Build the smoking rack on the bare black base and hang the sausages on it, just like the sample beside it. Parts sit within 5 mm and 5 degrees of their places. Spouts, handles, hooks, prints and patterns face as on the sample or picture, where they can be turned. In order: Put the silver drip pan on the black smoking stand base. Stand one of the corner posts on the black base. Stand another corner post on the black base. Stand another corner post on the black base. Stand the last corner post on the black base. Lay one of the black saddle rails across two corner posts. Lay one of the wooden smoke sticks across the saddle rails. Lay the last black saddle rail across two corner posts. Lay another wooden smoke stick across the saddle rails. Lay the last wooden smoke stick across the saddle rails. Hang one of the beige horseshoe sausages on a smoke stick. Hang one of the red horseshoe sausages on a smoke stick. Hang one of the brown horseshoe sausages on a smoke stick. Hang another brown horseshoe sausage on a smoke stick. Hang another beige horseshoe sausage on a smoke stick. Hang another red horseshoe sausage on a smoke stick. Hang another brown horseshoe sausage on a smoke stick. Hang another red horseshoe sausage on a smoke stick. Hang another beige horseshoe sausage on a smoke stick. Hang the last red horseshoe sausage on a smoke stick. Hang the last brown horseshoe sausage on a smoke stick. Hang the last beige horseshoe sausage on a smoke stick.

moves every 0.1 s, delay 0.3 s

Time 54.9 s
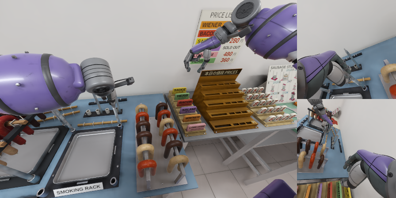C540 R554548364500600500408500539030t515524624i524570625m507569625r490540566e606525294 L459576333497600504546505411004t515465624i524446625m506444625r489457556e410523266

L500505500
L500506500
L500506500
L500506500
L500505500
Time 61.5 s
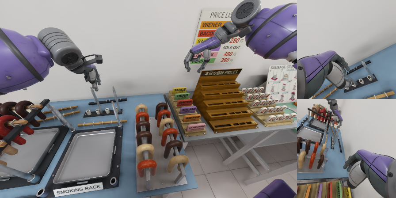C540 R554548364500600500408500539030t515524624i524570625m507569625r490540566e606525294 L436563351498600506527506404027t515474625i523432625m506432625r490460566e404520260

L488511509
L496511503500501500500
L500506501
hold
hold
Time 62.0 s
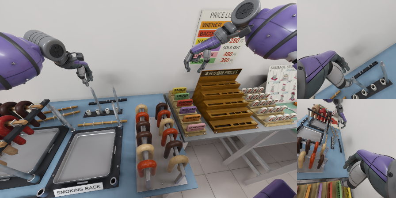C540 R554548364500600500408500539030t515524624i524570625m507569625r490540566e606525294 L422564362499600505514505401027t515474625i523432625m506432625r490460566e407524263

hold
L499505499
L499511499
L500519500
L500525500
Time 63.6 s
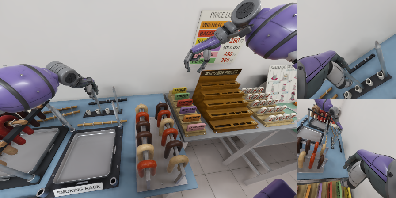C540 R554548364500600500408500539030t515524624i524570625m507569625r490540566e606525294 L422587362499600505514505401027t515474625i523432625m506432625r490460566e406535263

Lt500495500i500504500m500505500
Lt500495500i500504500m500505500
Lt500495500i500504500m500505500
Lt500495500i500504500m500506500
Lt500500499i500505500m500501499
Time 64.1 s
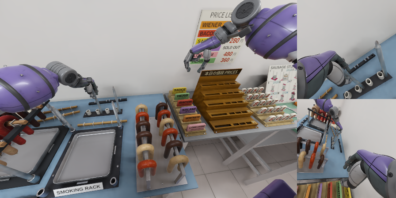C540 R554548364500600500408500539030t515524624i524570625m507569625r490540566e606525294 L422587362499600505514505401013t515467625i523438625m507439625r490460566e406535263

Lt501494498i500502499m500502498
Lt501486495i499503498m499505497r500500498
Lt502482494i499505498m499507497r500500497
L500498500t501487495i499505498m499506497
L500489500t501489496i499506498r500500497
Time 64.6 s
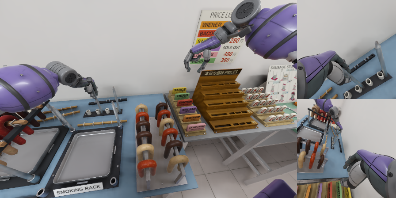C540 R554548364500600500408500538030t515524624i524570625m507569625r490540566e606525294 L422587362499600505514505401008t515465625i524442626m507443625r490460566e406535263

L500479500i498508497m500505498r500500497
L500475500
L500475498t500489496r500500497
L499482491500502500500t501487495i498509497m500505498
L497487482500505500500t501485495m500506498r500499497e485491486
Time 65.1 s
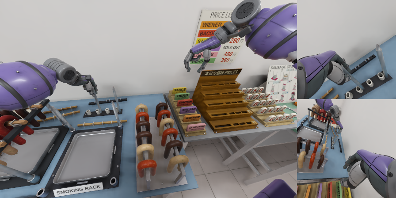C540 R554548364500600500408500539030t515524624i524570625m507569625r490540566e606525294 L422584362499600505514505401004t516461624i524440625m505444624r490460562e406533263

L494493470500509500500t501484494i498510496m500506497e476494475
L492493460500513500500e470497464
L491496451499515500500r500499499e468501456
L491496446499517500500e470501452
L491499443499517500500e473503448
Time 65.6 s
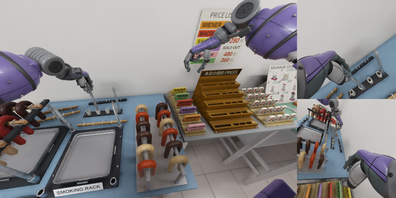C540 R554548364500600500408500538030t515524624i524570625m507569625r490540566e606525294 L420574355499600506507506400004t515461624i524441625m506444625r490459557e400528256

L491498444500517499500e478503449
L491499444499518499500
L490499445499518499500
L490499444499517500500
L490500443499517500500
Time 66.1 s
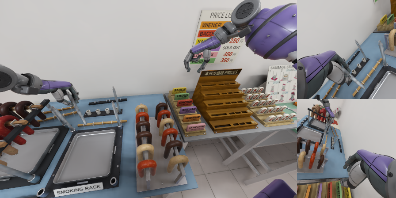C540 R554548364500600500408500538030t515524624i524570625m507569625r490540566e606525295 L416572327501600506477506403004t515461624i524441625m506444625r490458556e385529231

L491499444499517499500
L490499443499518499500
L490500445500517500500
L490500444500517500500t500485494r500499499
L492500449499516499500
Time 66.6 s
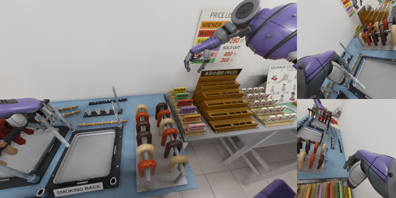C540 R554548364500600500408500538030t515524624i524570625m507569625r490540566e606525294 L411572297502600505448505415004t515461624i524441625m506444625r490458556e381531203

L493501456499514499500
L494502466499511500500
L495504476499508500500
L497508487
L499512496
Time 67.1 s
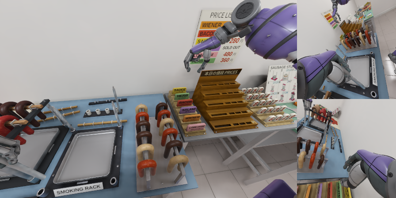C540 R554548364500600500408500538030t515524624i524570625m507569625r490540566e606525295 L407572270504600505426506433004t515461624i524441625m506444625r490457555e385530181

hold
L500503500
hold
hold
hold
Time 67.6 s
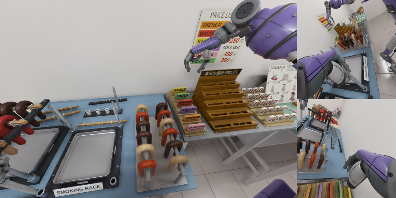C540 R554548364500600500408500539030t515524624i524570625m507569625r490540566e606525294 L406576263504600503422505438004t515461624i524441625m506444625r490457555e387530176

L499501500501501499500
L497502500501501498500
L497503500501500498500
L498503500501500499500
L499503500
L500505500
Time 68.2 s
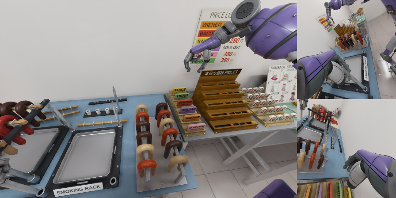C540 R554548364500600500408500539030t515524624i524570625m507569625r490540566e606525294 L406576263506600504421507439004t515461624i524441625m506444625r490457555e387530176

L500506500
L500506500
L500505500t499485495i498511496m500505498
L500505500
L500505500
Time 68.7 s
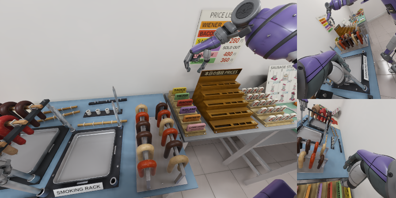C540 R554548364500600500408500539030t515524624i524570625m507569625r490540566e606525294 L405579263507600505421508439004t515461624i524441625m506444625r490457555e387530176

L500506500
L500506500
L500505500t502485494m500507497
L500505500
L500506500
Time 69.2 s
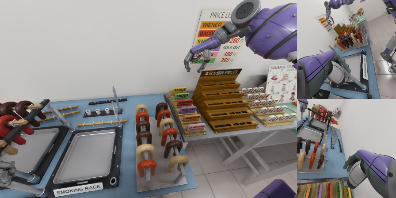C540 R554548364500600500408500539030t515524624i524570625m507569625r490540566e606525294 L405582263507600505421508439004t513462624i524442625m506444625r490457555e387530176

L500506500
L500505500
L500505500
L500505500
L500503500
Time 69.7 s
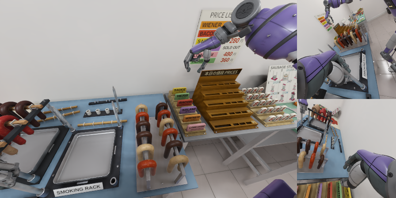C540 R554548364500600500408500539030t515524624i524570625m507569625r490540566e606525294 L405585263507600505421508439004t513462624i524442625m506444625r490457555e386530176

Lt503485494
hold
hold
Lt501492498i499505498m500503499
Lt499500500i500501500m500499500
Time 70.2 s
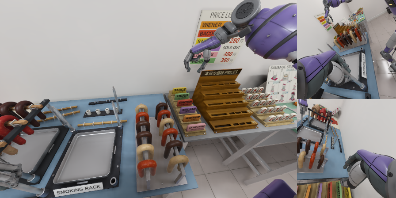C540 R554548364500600500408500539030t515524624i524570625m507569625r490540566e606525294 L405587263507600505421508439004t514462624i524442625m506444625r490457555e386530176

Lt500501500i500499500
Lt500501500i500498500m500498500
Lt500501500i500498500m500498500
Lt500502500i500497500m500497500
Lt501509500i500491500m500491500r500502504
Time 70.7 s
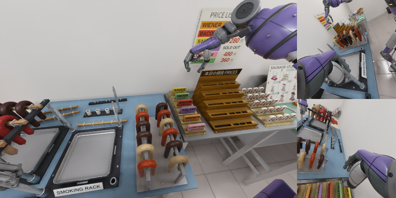C540 R554548364500600500408500539030t515524624i524570625m507569625r490540566e606525294 L405587263507600505421508439007t513464624i524441625m506443625r490457555e386530176

Lt501510500m500491500r500501505
Li499495500r500501505
Li499500500r500501506
Lm501499500r500501505
Lr500501504
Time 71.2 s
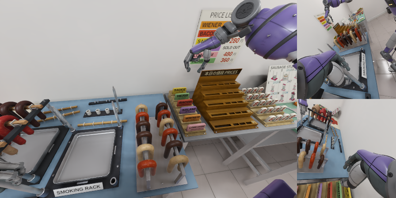C540 R554548364500600500408500539030t515524624i524570625m507569625r490540566e606525294 L405587263507600505421508439019t514469624i524434625m506436625r490458557e386530176

L500492500t501500500
L500478500
L500464500
L500455500
L504457507500498500500
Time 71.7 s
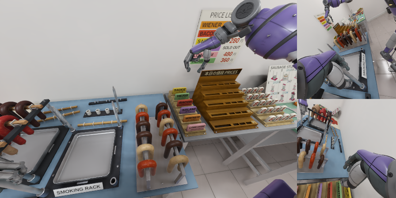C540 R554548364500600500408500539030t515524624i524570625m507569625r490540566e606525294 L405586263507600505421508439028t515475624i523432625m507432625r490460565e386530176

L510465521500493500500
L515476535500489500500
L519483545500487500500
L521490549500485500500e490498542
L523496550500485500500e492495544
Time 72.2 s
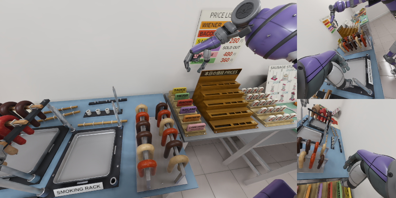C540 R554548364500600500408500539030t515524624i524570625m507569625r490540566e606525295 L407565267506600506424508435028t515475624i523432625m507432625r490460566e386529179

L523501549500486500500
L524503549500485500500
L524502549500485500500
L524502549500485500500
L523502549501486500500
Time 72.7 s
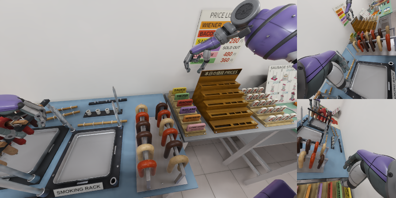C540 R554548364500600500408500539030t515524624i524570625m507569625r490540566e606525295 L418561292504600506443507418028t515475624i523432625m507432625r490460566e381528202

L524502550501485501500e514493552
L524502551500485501500e518492552
L523502550500485500500e522492550
L523502549500485500500e527493550
L523502550500485501500e531494548
